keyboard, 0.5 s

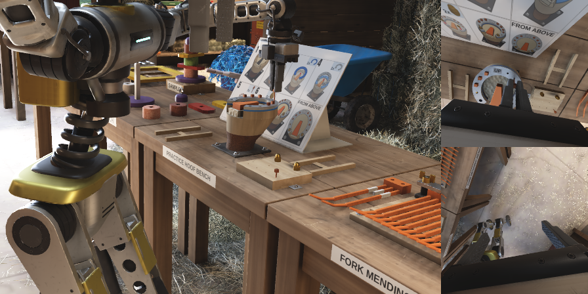R -7 69 674, 0 100 0, -24 0 -97, 110. L 160 277 1470, 0 100 0, 53 0 -85, 7. Base. Camera 452, 1 29 96, 100 -4 0

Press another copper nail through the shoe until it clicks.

L> f28 x7
